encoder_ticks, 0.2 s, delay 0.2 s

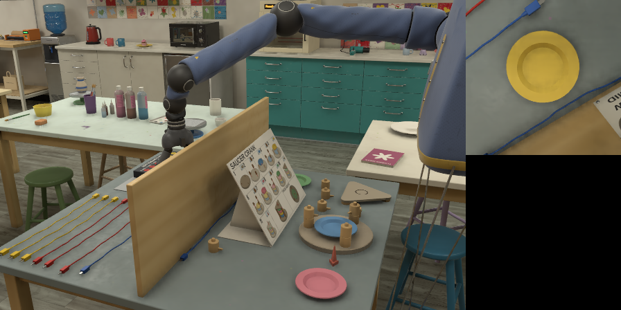R joints 98 -4 -127 57 -62 26 -75, 935 107 165, -1 0 -100, -65 -76 1, 152, tips 0 -92 177, 15 90 178, -15 91 178. Torso joints 785. Base. Camera 229 1478 786, 33 -88 -34, -94 -34 -2
3160,1997,607,2691,1342,2349,1198,152,0,-92,177,15,90,178,-15,91,178,785,0,0,2048

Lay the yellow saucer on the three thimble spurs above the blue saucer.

3103,1989,610,2652,1352,2312,1181,152,0,-92,177,15,91,178,-15,90,178,767,0,0,2048
